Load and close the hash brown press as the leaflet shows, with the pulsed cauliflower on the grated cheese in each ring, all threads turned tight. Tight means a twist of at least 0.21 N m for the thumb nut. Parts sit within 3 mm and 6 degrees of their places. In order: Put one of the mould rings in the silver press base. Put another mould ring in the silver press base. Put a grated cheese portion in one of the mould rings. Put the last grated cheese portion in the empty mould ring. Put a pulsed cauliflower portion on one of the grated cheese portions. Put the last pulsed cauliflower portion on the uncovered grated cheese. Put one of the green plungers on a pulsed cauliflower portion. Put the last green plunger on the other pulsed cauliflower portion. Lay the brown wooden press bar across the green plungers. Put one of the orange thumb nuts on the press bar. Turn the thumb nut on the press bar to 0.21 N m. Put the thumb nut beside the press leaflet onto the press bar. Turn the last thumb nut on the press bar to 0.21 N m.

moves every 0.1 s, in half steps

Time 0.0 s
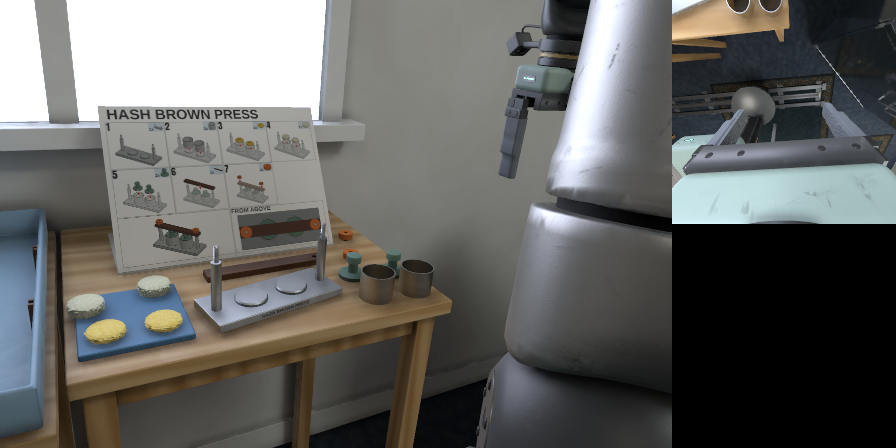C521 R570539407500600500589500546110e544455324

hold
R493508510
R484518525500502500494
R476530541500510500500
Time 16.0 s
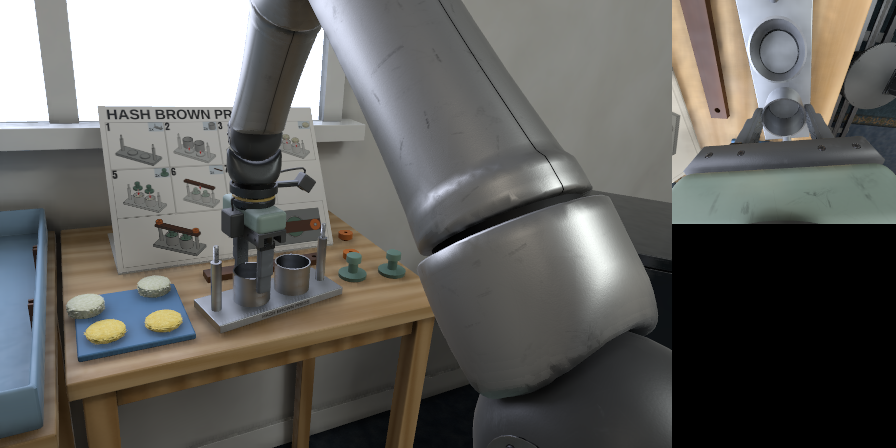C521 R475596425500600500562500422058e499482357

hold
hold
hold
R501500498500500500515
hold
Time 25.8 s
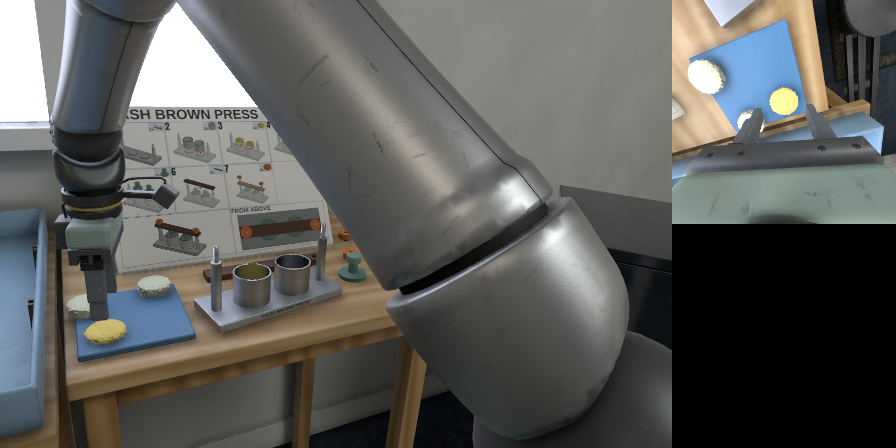C521 R430593397501600500524499403062e476484338

hold
R500500500
hold
R500504500
R500520500
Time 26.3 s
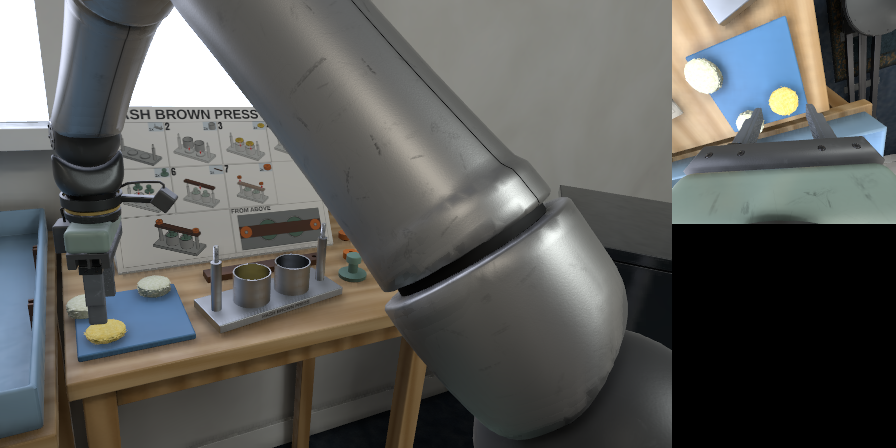C521 R429594397500600500525500403062e475484338

R500538500
R500540500
R500534500
R500520500
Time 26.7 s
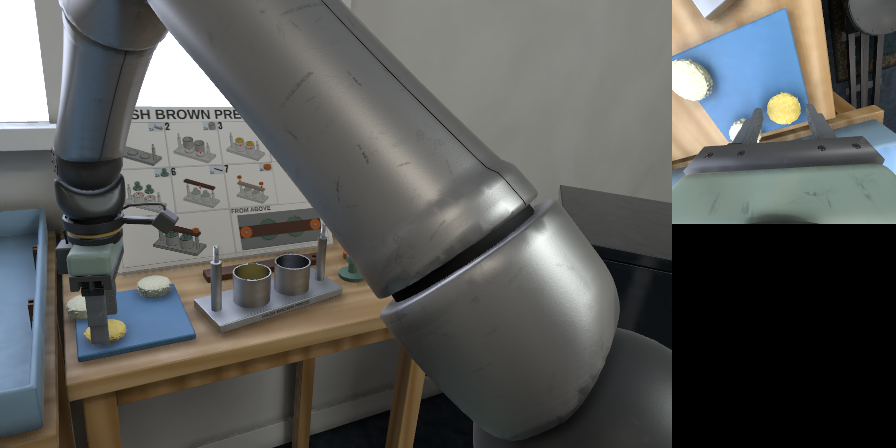C521 R429602397500600500525499403062e473488340

hold
hold
R500500500500500500497
R500500500500500500496
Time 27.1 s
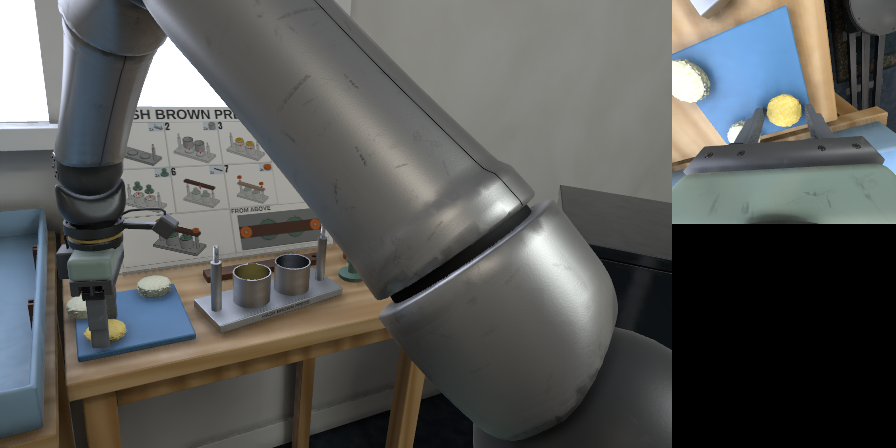C521 R429603397500600500525500403058e473488340

hold
R500500500500500500497
hold
R500500500500500500497
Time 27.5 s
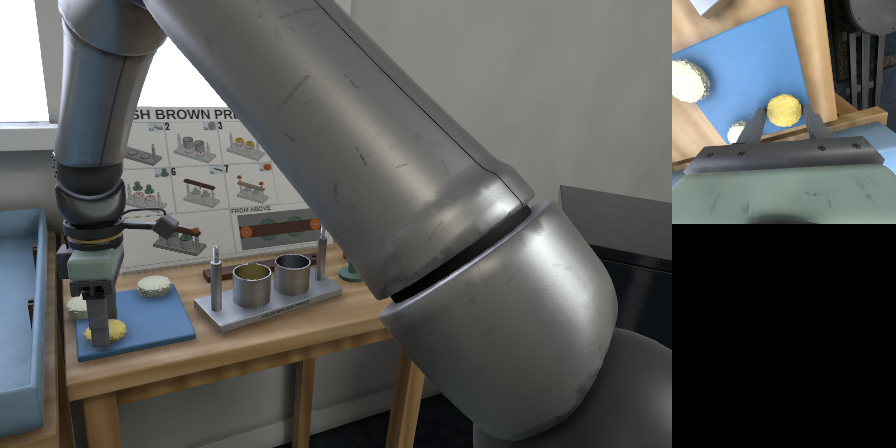C521 R429603397500600500525500403052e473488340

hold
R500500500500500500497
hold
R500500500500500500497
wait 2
R500500500500500500496
R500500500500500500509
hold
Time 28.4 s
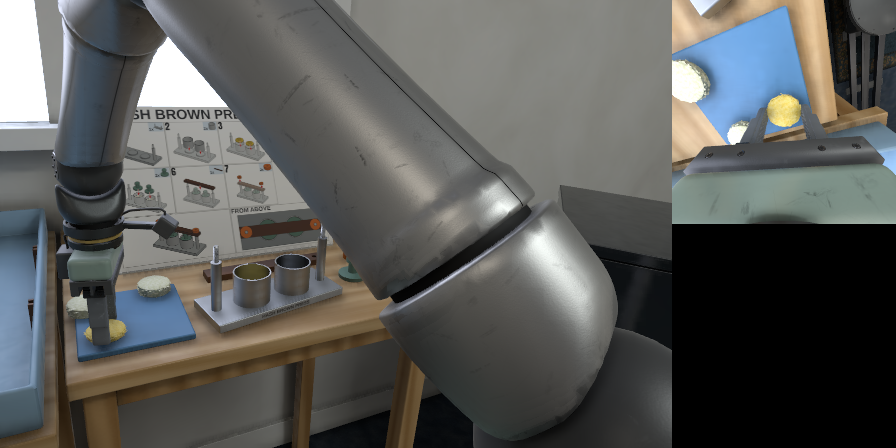C521 R429603397500600500525500403049e473488340

hold
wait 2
R500478500
R502452501
R509426505502498501500
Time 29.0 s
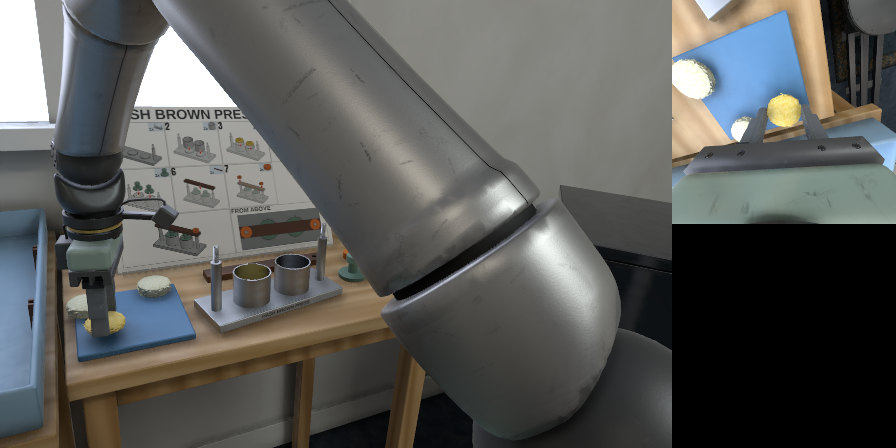C521 R429598397500600500525500403049e474486339

R519414512500496500500
R538414526500492500500
R556424537500486500500
R568440545498484499500
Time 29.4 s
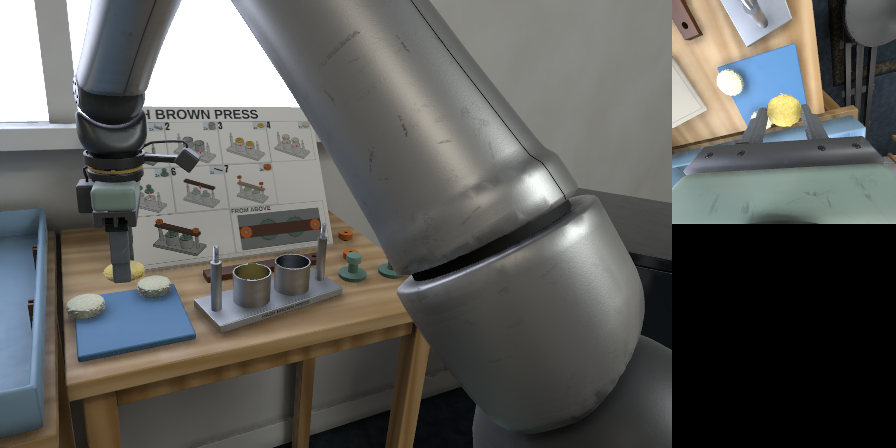C521 R437579402500600500531500405049e483477337

R573454549498484499500
R578466552500484500500
R585474552500484500500
R586484554501484498500
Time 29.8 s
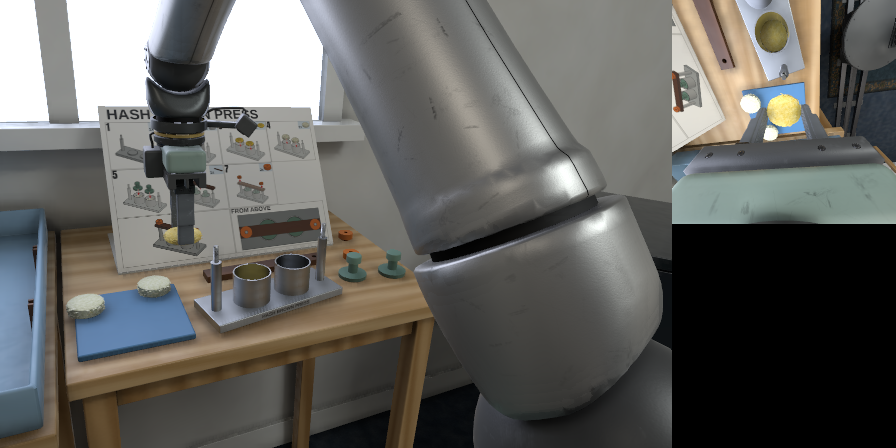C521 R455571413500600500543500410049e493473342

R586492556501484498500
R584500556500484500500
R584508556500484500500
R584520554500484500500
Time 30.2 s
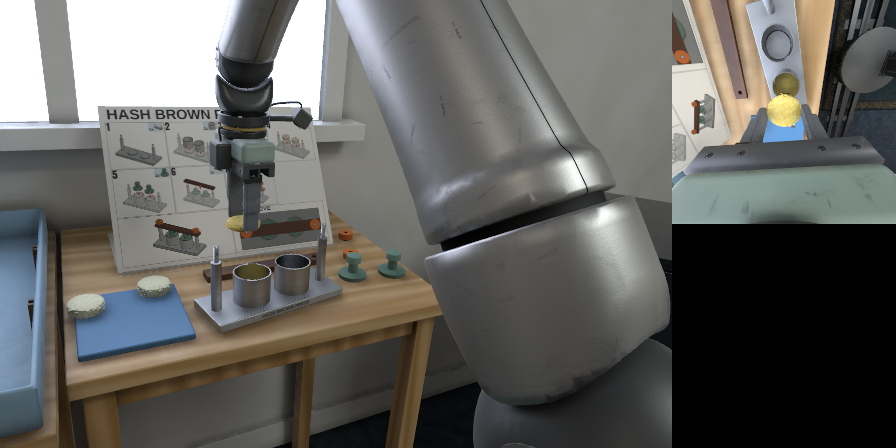C521 R473571426500600500554500416049e500474349

R581530551500484500500
R566546544502488501500
R551558534502492501500
R530552519
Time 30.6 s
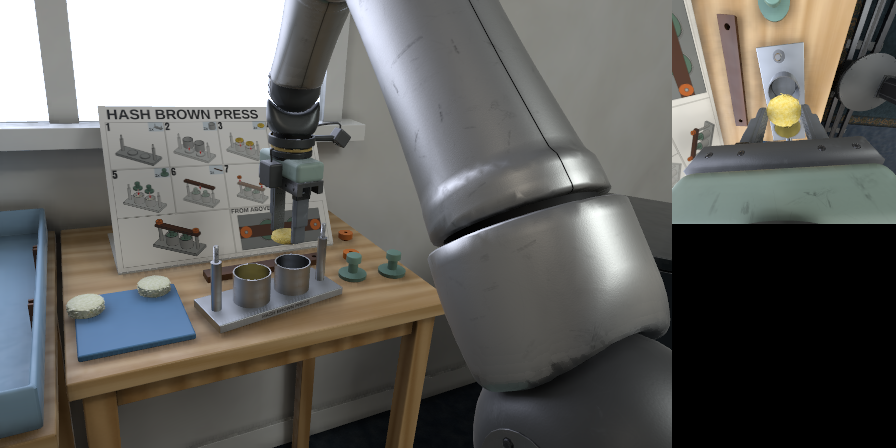C521 R488581436500600500561500421049e505479358

R510538507
R502520501
R500506500
hold
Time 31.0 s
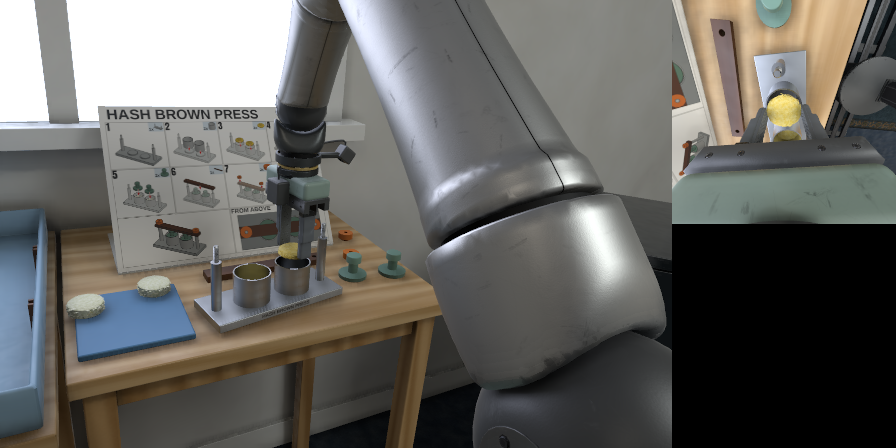C521 R490586437500600500562500421049e505481360

hold
R498508499
R498516499
R500520500
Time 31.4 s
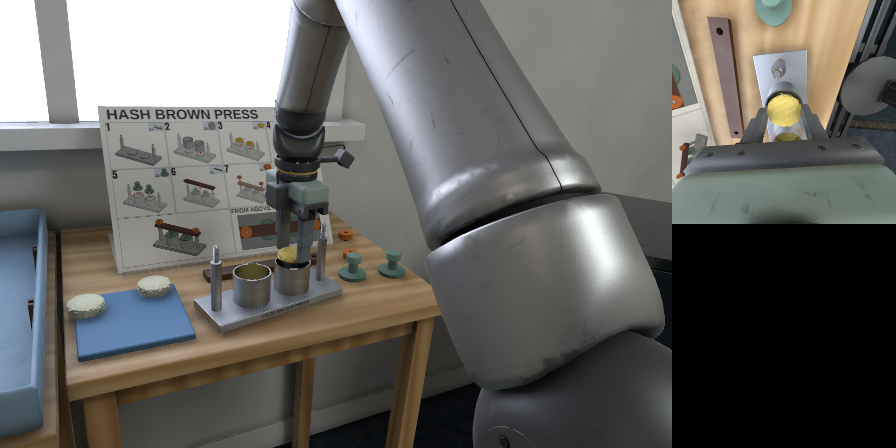C521 R489588437500600500562500421049e505482361

R500518500
R500510500
hold
hold
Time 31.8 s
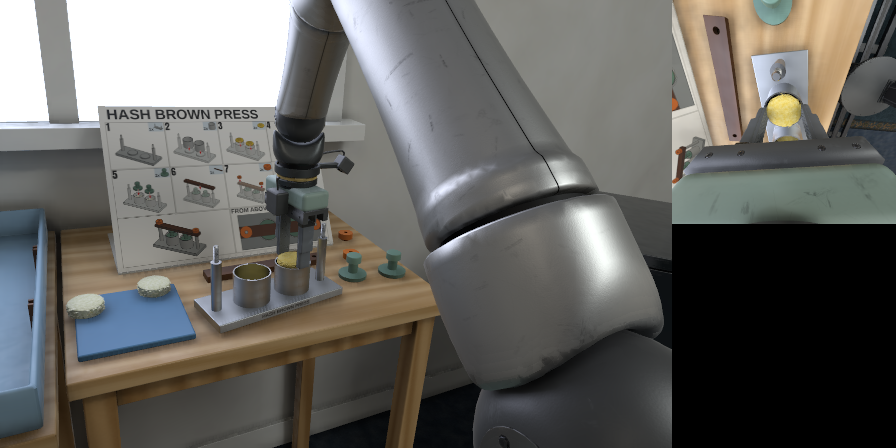C521 R490590437500600500562500421049e504483361

R500500500500498500514
hold
hold
hold
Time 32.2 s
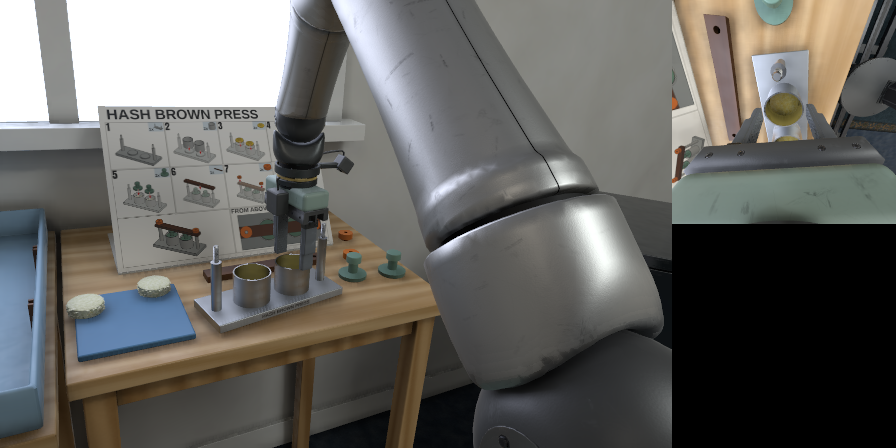C521 R490590437500600500562500422063e504483362

hold
hold
hold
R498474499
R490448497
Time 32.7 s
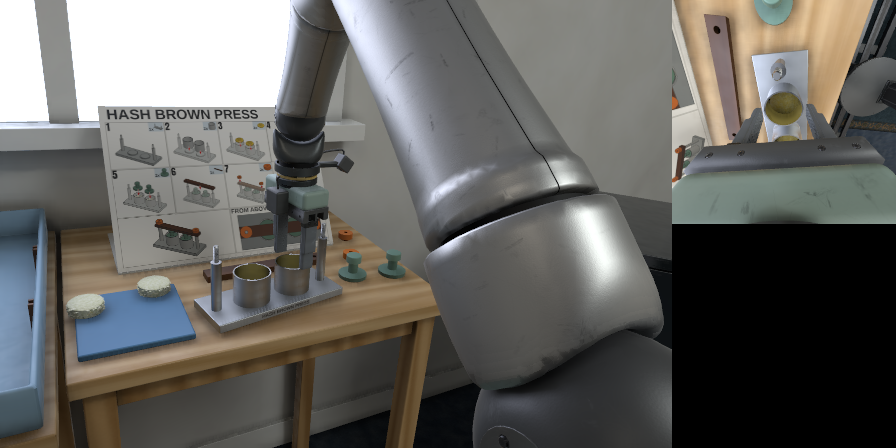C521 R489588437500600500562500422063e505482361

R468432489
R441430481
R419444472
R406464466
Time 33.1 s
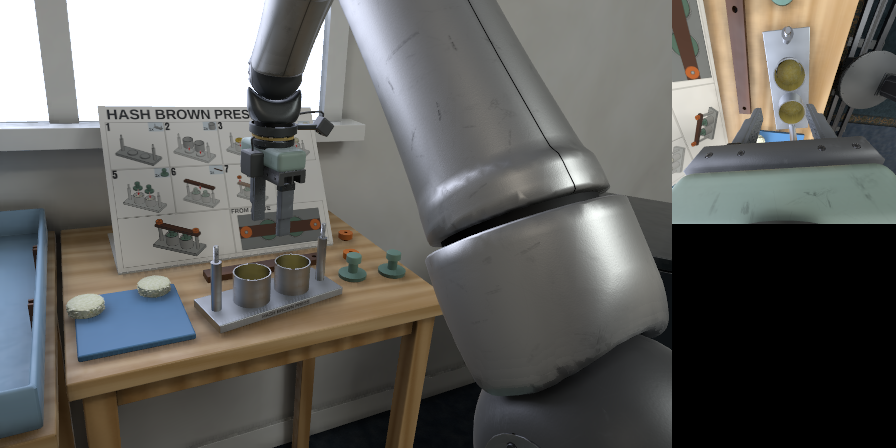C521 R478574432500600500562500422063e502477354

R400486464
R396498463
R396508465
R397516466
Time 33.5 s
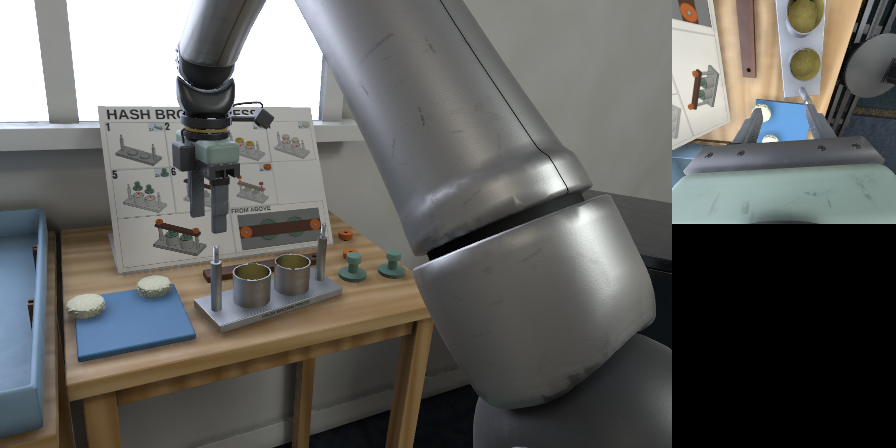C521 R455572424500600500562500422063e492479349

R399522466
R400528464
R400534464
R403540467
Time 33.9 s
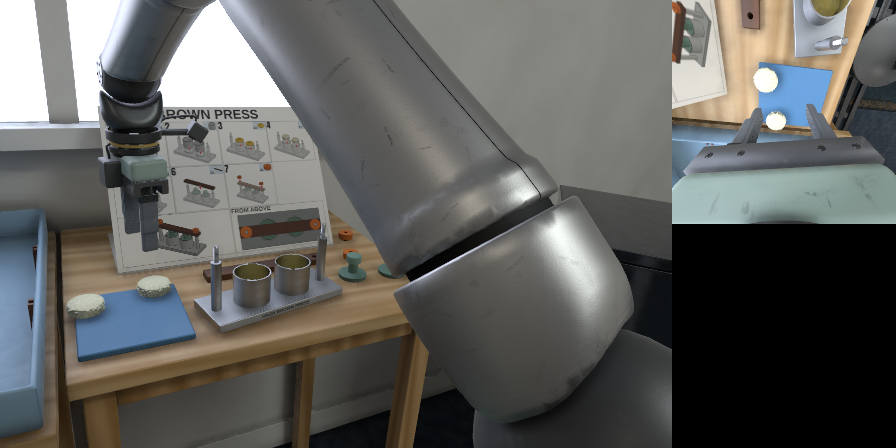C521 R433578416500600500562500422063e481486348

R413548470
R426554474
R453550484
R479540492
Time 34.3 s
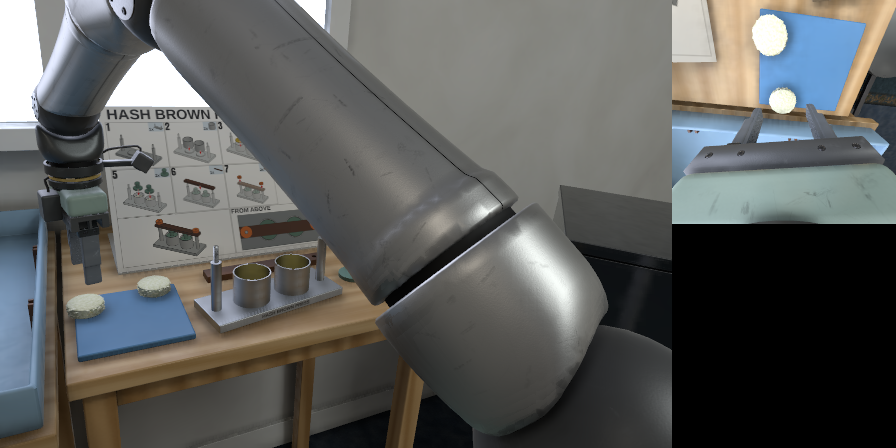C521 R417589411500600500562500422063e472496348

R494520498
hold
R500500500
hold
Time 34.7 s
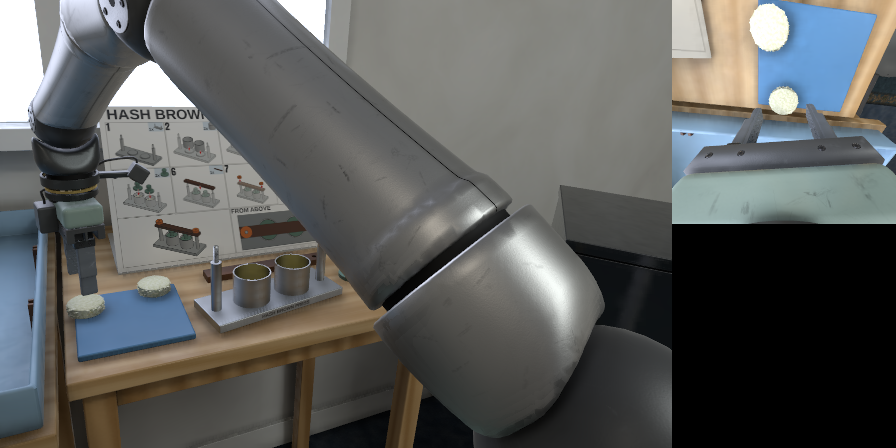C521 R416592410500600500562500422063e471497348

R500504500
R502520501
R502538501
R499542502
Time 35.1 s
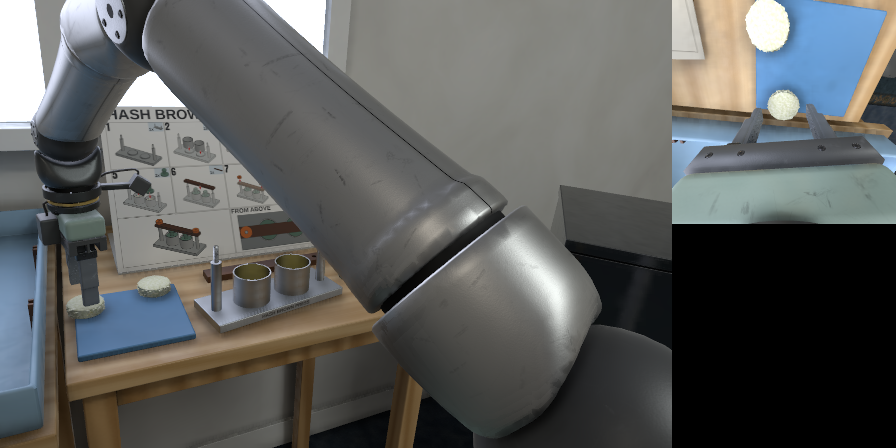C521 R416598411500600500562500422063e470499349

R500536500
R500520500
hold
hold
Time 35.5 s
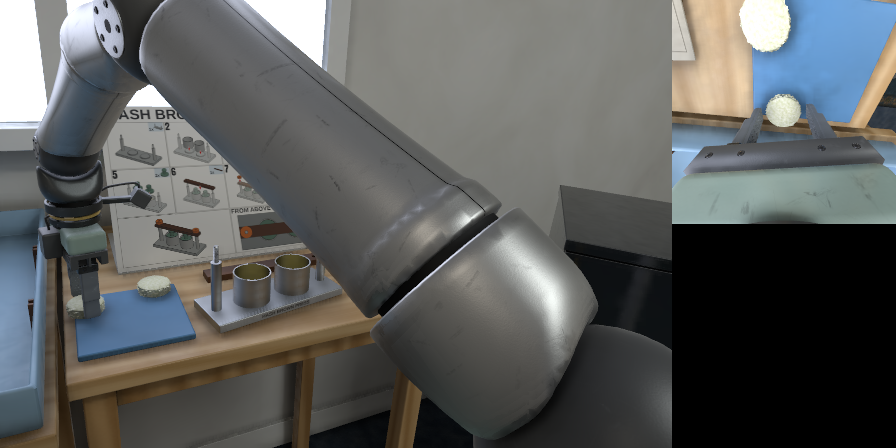C521 R416601411500600500562500422063e469501350

R500500500500500500497
R500500500500500500496
hold
R500500500500500500497
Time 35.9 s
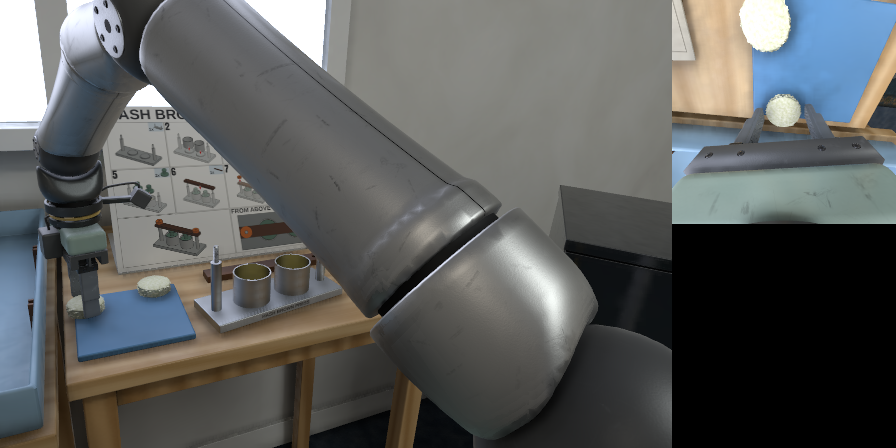C521 R416601411500600500562500422056e469501350

hold
R500500500500500500497
hold
R500500500500500500497
